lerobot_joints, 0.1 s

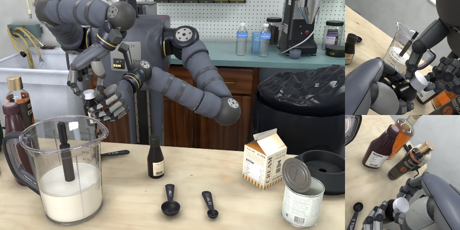R joints 119 -10 -104 59 -81 116 -50, 536 38 182, -5 0 -100, 34 -94 -2, 23, tips 16 30 123, 23 67 124, 6 68 123, -10 40 63, -21 39 57. L joints 49 35 -54 134 4 -80 134, 537 41 135, 57 -75 -35, -80 -61 0, 28, tips 15 -19 124, 21 -62 126, 4 -62 125, -12 -61 121, -27 -56 109. Torso joints 643. Camera 1344 435 498, -89 -19 -41, -20 98 -2
{"right_j1.pos": 118.7, "right_j2.pos": -10.4, "right_j3.pos": -104.0, "right_j4.pos": 59.4, "right_j5.pos": -81.3, "right_j6.pos": 115.6, "right_j7.pos": -50.4, "right_grip.pos": 24, "right_thumb_x.pos": 16.3, "right_thumb_y.pos": 30.0, "right_thumb_z.pos": 122.8, "right_index_x.pos": 23.4, "right_index_y.pos": 66.8, "right_index_z.pos": 123.9, "right_middle_x.pos": 5.6, "right_middle_y.pos": 68.4, "right_middle_z.pos": 123.5, "right_ring_x.pos": -9.6, "right_ring_y.pos": 39.9, "right_ring_z.pos": 63.0, "right_little_x.pos": -21.1, "right_little_y.pos": 38.9, "right_little_z.pos": 56.8, "left_j1.pos": 48.7, "left_j2.pos": 34.5, "left_j3.pos": -54.0, "left_j4.pos": 133.7, "left_j5.pos": 4.4, "left_j6.pos": -80.4, "left_j7.pos": 134.0, "left_grip.pos": 29, "left_thumb_x.pos": 14.5, "left_thumb_y.pos": -19.4, "left_thumb_z.pos": 124.5, "left_index_x.pos": 21.0, "left_index_y.pos": -61.7, "left_index_z.pos": 125.7, "left_middle_x.pos": 3.9, "left_middle_y.pos": -62.1, "left_middle_z.pos": 125.3, "left_ring_x.pos": -12.4, "left_ring_y.pos": -61.4, "left_ring_z.pos": 120.9, "left_little_x.pos": -26.9, "left_little_y.pos": -56.3, "left_little_z.pos": 108.5, "t1.pos": 642.9}

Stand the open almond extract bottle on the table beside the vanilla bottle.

{"right_j1.pos": 119.0, "right_j2.pos": -9.5, "right_j3.pos": -103.8, "right_j4.pos": 61.3, "right_j5.pos": -82.0, "right_j6.pos": 114.6, "right_j7.pos": -51.9, "right_grip.pos": 7, "right_thumb_x.pos": 19.8, "right_thumb_y.pos": 66.9, "right_thumb_z.pos": 105.3, "right_index_x.pos": 21.5, "right_index_y.pos": 48.0, "right_index_z.pos": 118.0, "right_middle_x.pos": 5.0, "right_middle_y.pos": 49.5, "right_middle_z.pos": 115.6, "right_ring_x.pos": -9.6, "right_ring_y.pos": 40.0, "right_ring_z.pos": 60.8, "right_little_x.pos": -20.0, "right_little_y.pos": 39.5, "right_little_z.pos": 54.8, "left_j1.pos": 48.5, "left_j2.pos": 35.5, "left_j3.pos": -53.5, "left_j4.pos": 133.7, "left_j5.pos": 5.5, "left_j6.pos": -78.8, "left_j7.pos": 133.7, "left_grip.pos": 13, "left_thumb_x.pos": 19.3, "left_thumb_y.pos": -65.7, "left_thumb_z.pos": 105.4, "left_index_x.pos": 19.7, "left_index_y.pos": -35.2, "left_index_z.pos": 113.1, "left_middle_x.pos": 4.8, "left_middle_y.pos": -48.8, "left_middle_z.pos": 120.0, "left_ring_x.pos": -11.6, "left_ring_y.pos": -57.1, "left_ring_z.pos": 119.4, "left_little_x.pos": -27.3, "left_little_y.pos": -56.6, "left_little_z.pos": 109.0, "t1.pos": 642.9}
